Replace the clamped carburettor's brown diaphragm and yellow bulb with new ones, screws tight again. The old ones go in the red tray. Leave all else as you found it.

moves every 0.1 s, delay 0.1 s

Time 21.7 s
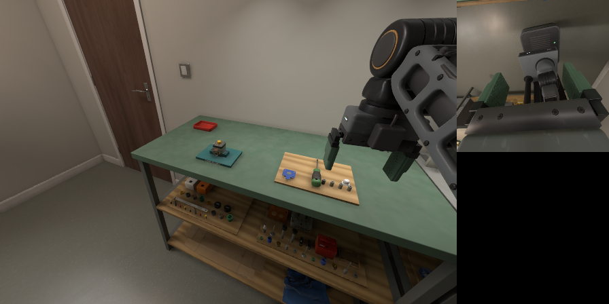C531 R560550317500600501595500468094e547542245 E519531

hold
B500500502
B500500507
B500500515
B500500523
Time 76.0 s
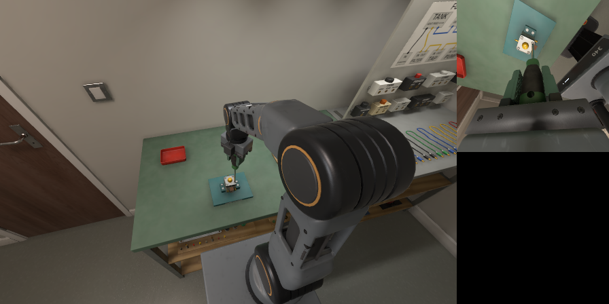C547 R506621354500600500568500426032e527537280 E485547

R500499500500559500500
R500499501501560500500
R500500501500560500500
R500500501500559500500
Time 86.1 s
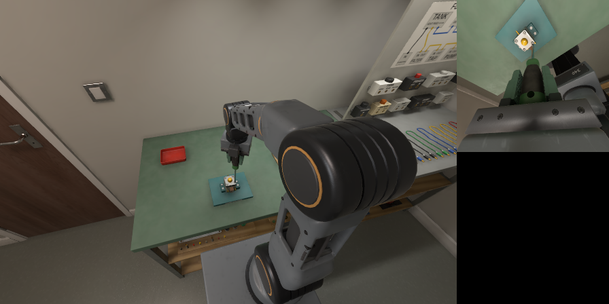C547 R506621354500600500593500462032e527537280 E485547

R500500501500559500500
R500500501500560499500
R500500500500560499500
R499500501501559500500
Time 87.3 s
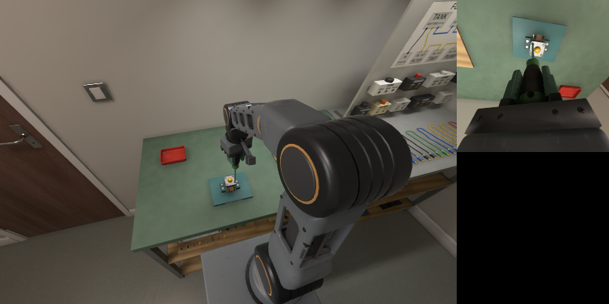C547 R506622355500600500415500447032e527537281 E485547

hold
hold
R500503500499475500500
R500503500499451500500
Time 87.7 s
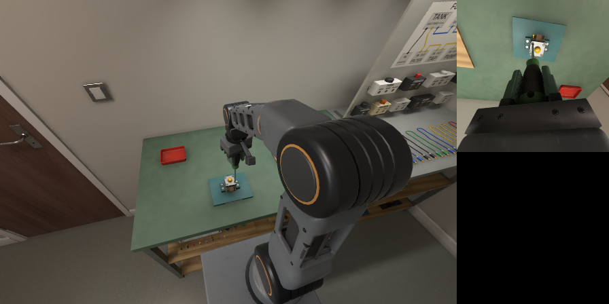C547 R506622355500600501417500444032e527537281 E485547

R500503499499441500500
R500503499500440500500
R500503498500440500500
R500503499499440500500
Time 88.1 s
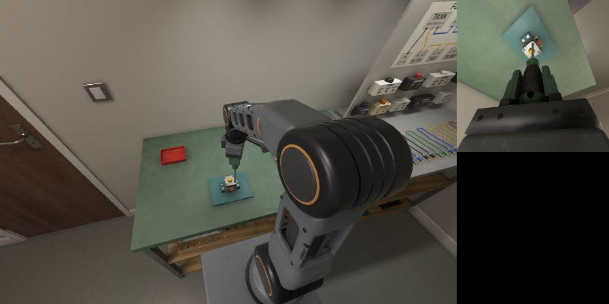C547 R506622355500600501488501401032e527537281 E485547

R501503499499440500500
R501503499499440500500
R501503499499440500500
R501503499499440500500
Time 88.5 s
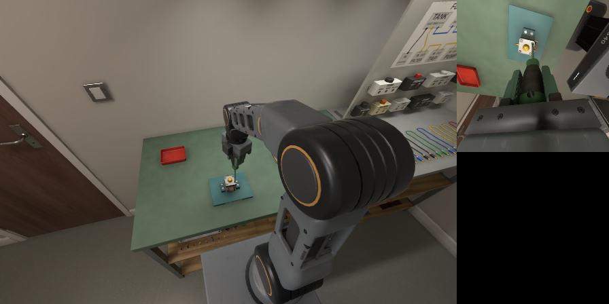C547 R506622354500600501569500428032e527537280 E485547

R501503499499440500500
R501503499499440500500
R501503500499440500500
R501503500499440500500
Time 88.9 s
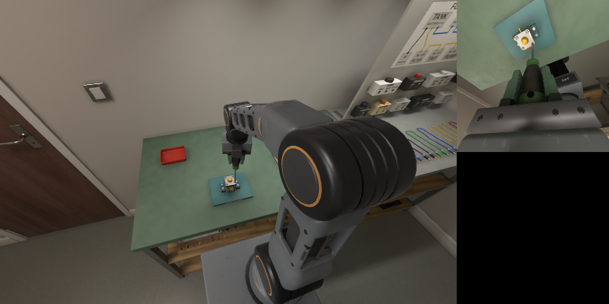C547 R506622354500600501600500507032e527537280 E485547

R501503500499440500500
R501503500500440500500
R501503500500440500500
R501503500500440500500
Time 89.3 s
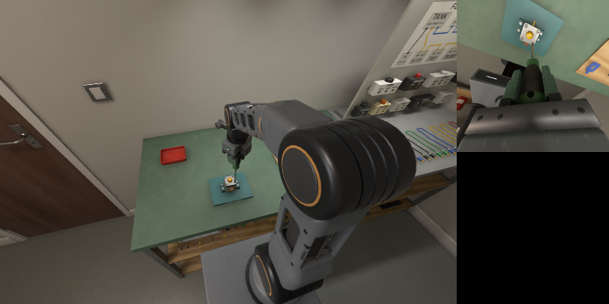C547 R506622354500600501558500581032e527537280 E485547

R500503501499440500500
R500503501499440500500
R500503500500440500500
R500503500500440500500
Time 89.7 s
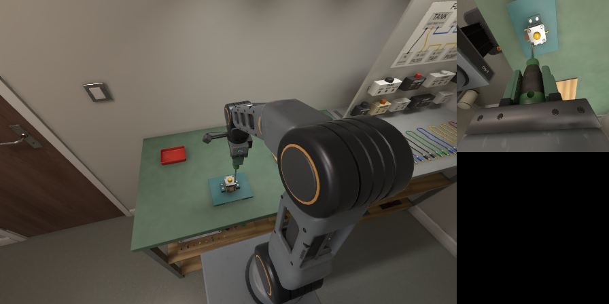C547 R507622355500600500474500597032e527537281 E485547

R500503500500439500500
R499503501500439500500
R499503500500440500500
R499503500500444500500
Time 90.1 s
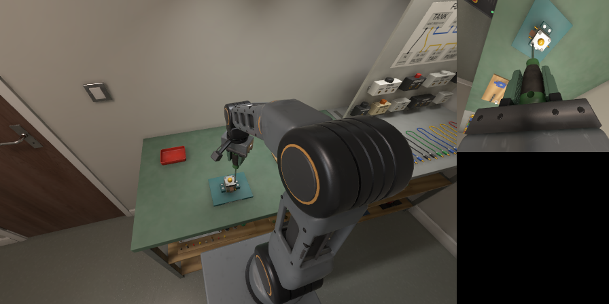C547 R506622355500600500409500541032e527537281 E485547

R499503500500464500500
R500503500
hold
R500503500499499500500
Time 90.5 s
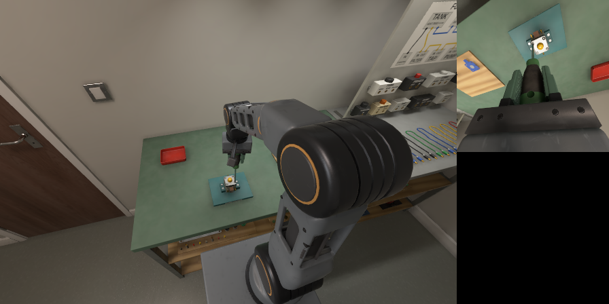C547 R506622355500600501400500501032e527537281 E485547

hold
hold
R500498499
R500493499500503500500
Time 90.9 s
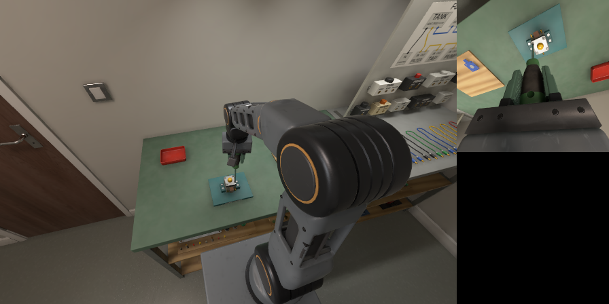C547 R506622355500600500400500500032e527537281 E485547

R501490500500524500500
R501490500500546500500
R500494501500556500500
R499498501500557499500
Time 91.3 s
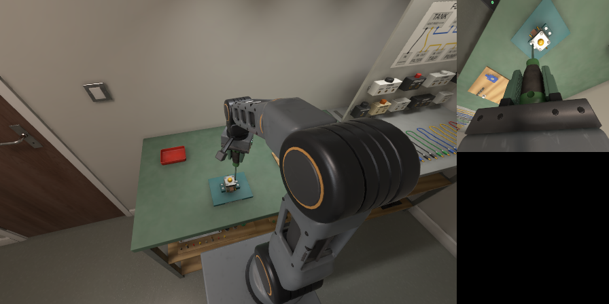C547 R506618355500600500410500544032e527537279 E485547

R498500500500557499500
R497500501500558500500
R496500502500558500500
R495500502500558500500
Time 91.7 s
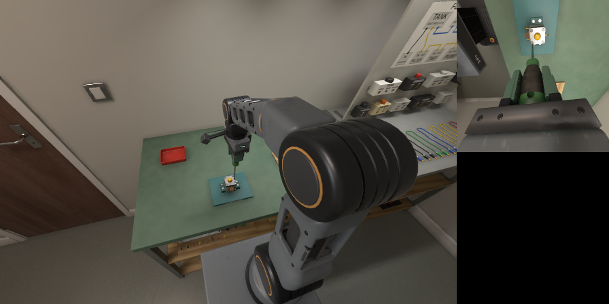C547 R505618355500600500475500597032e527537280 E485547

R494500503500558500500
R494499503500558500500
R493500503500558500500
R492500503500558500500
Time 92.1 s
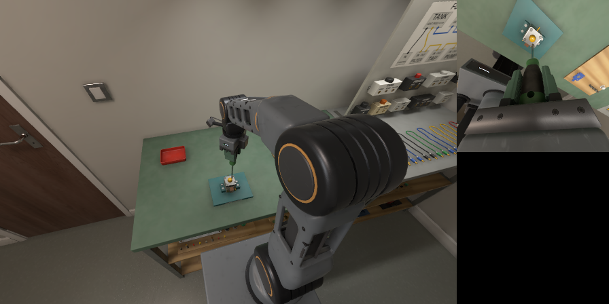C547 R503618357500600500558500582032e527537281 E485547

R492500504500558500500
R492500504500558500500
R492500504500558500500
R492500504500558500500
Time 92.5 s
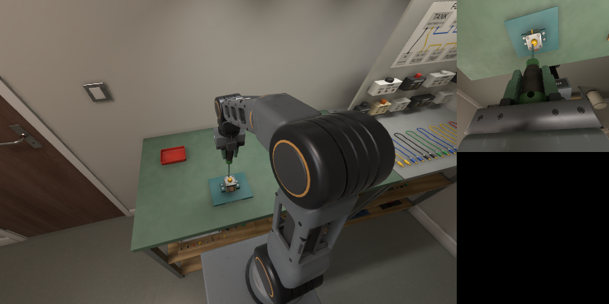C547 R499618358500600500600500509032e525538284 E485547

R493500504500558500500
R494499504500558500500
R495499503500558500500
R496500503500558499500
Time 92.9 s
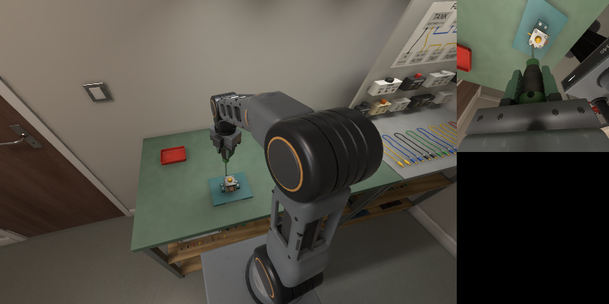C547 R496618360500600500571500430032e524538286 E485547

R497500503500558499500
R498501502500558500500
R499504501501558500500
R500507501501558500500
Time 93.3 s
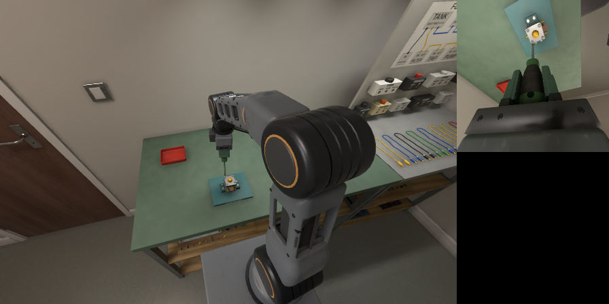C547 R495618361500600500492500400032e524539287 E485547

R500507501500558500500
R501505500500554500500
R501504500500534500500
R500504500500513500500
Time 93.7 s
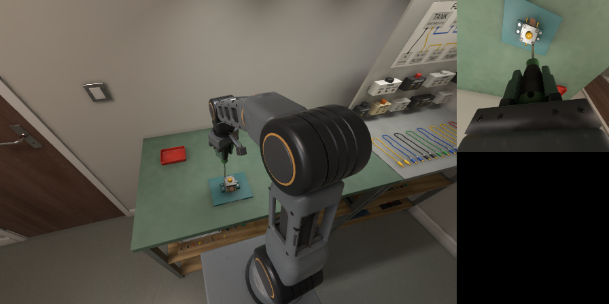C547 R495621361500600500423500436032e523539288 E485547

R500505500
R500506500
hold
R500504500
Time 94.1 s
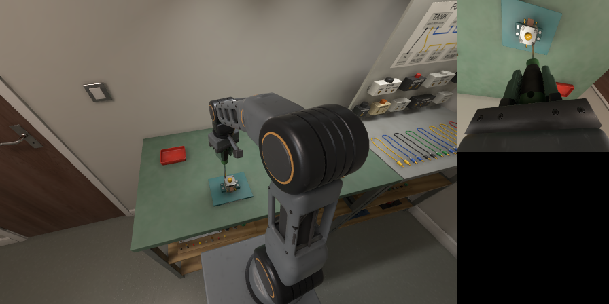C547 R495623362500600500420500440032e523539289 E485547

hold
hold
R500504499500475500500
R499504499500450500500
R499504499499441500500
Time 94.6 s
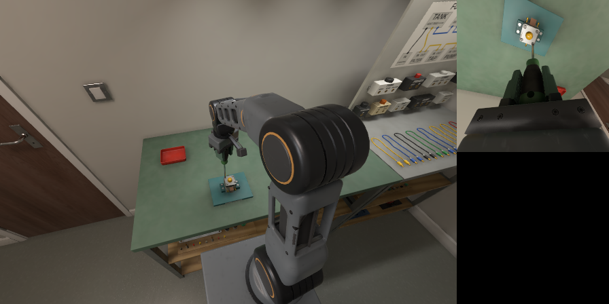C547 R495623361500600501437500423032e523539289 E485547

R500504499499440500500
R500504499499439500500
R500504499499439500500
R500504499499440500500
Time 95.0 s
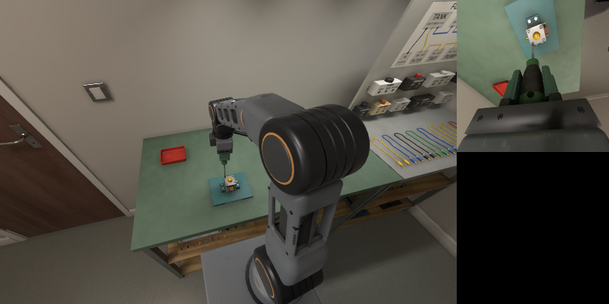C547 R495623361500600500520500402032e523539289 E485547

R501503499499440500500
R501503499500440500500
R501503499499440500500
R501503499499440500500
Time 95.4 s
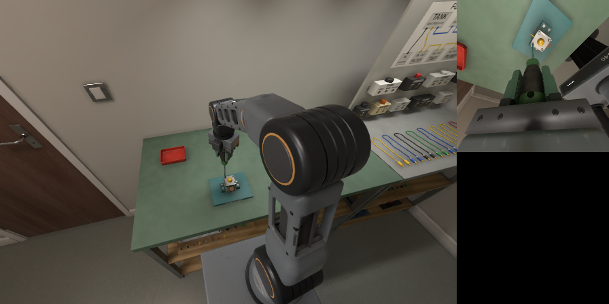C547 R495623361500600501588500453032e523539289 E485547

R501503500499439500500
R501503500499439500500
R501503500499440500500
R501503500500440500500
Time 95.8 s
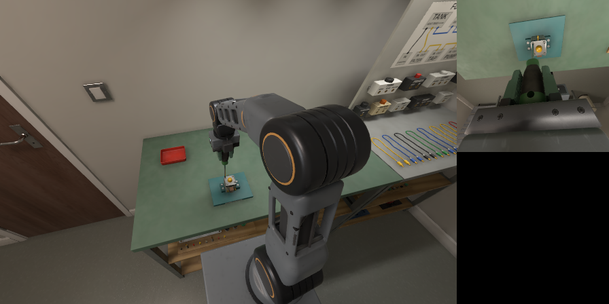C547 R496623361500600500592500540032e523539289 E485547

R501503500500440500500
R501503500499440500500
R501503501499440500500
R500503501500440500500
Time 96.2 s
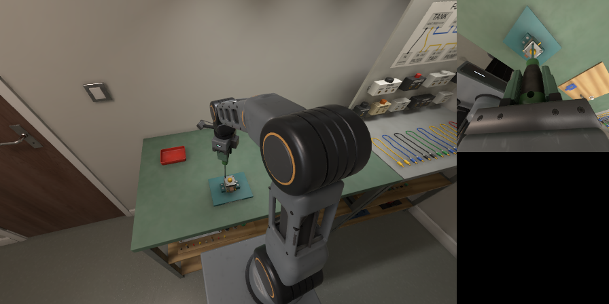C547 R496623361500600500527500596032e523539288 E485547

R500503500500440500500
R500503501500439500500
R500503501499443500500
R500500500500465500500
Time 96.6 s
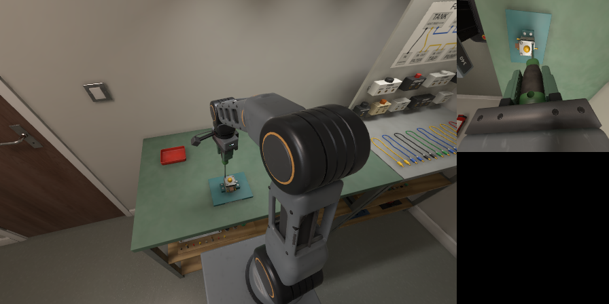C547 R496623361500600500443500582032e523539289 E485547

R500498499500491500500
R500497499500522500500
R501498500499546499500
R501499500500557499500
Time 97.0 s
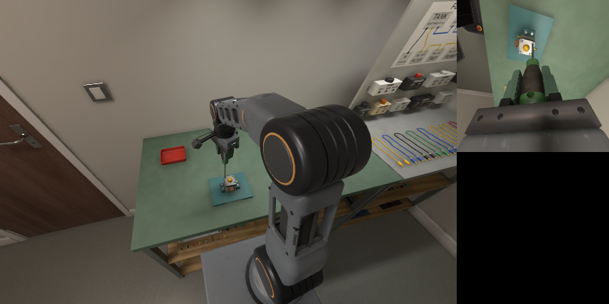C547 R496622361500600500446500584032e523539288 E485547

R500500499500559500500
R500500498500559500500
R500500499500559500500
R500500500500559499500
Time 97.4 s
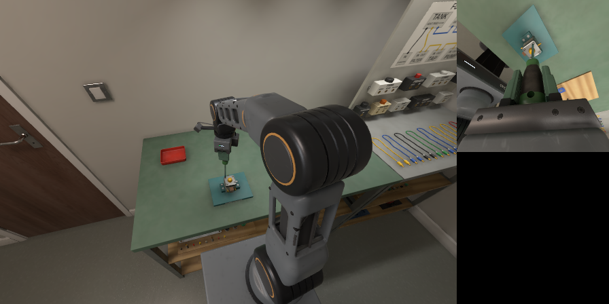C547 R496622361500600500531500595032e523539288 E485547

R499499499500559499500
R499500499500560500500
R499500499500560500500
R500500500500559500500
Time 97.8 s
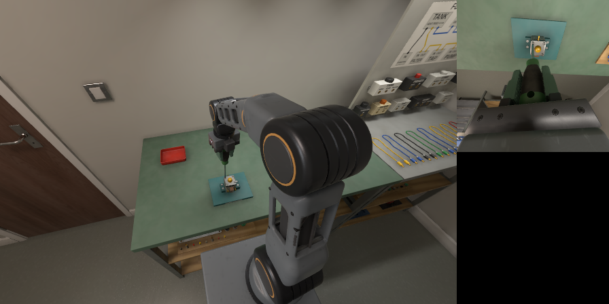C547 R496622361500600500593500536032e523539288 E485547

R499500500500559500500
R499500500500560500500
R499500500500560500500
R499500501500559500500
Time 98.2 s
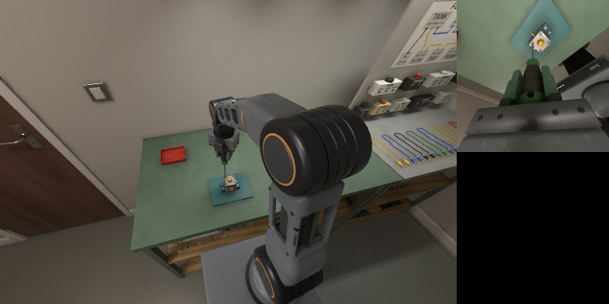C547 R495622361500600500587500450032e523539288 E485547

R499500501500559500500
R500499501500559499500
R500499500500560499500
R500500501500560500500
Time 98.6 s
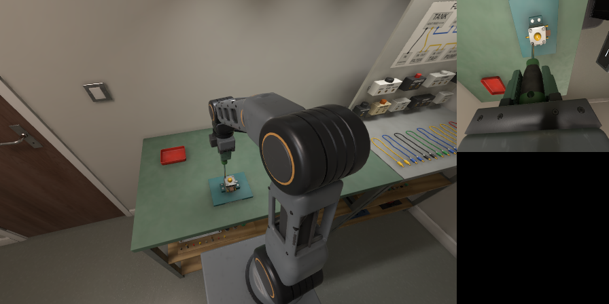C547 R495622361500600500517500401032e523539289 E485547

R500500501501559500500
R501500501500559500500
R501500500500555500500
R500502500500535499500
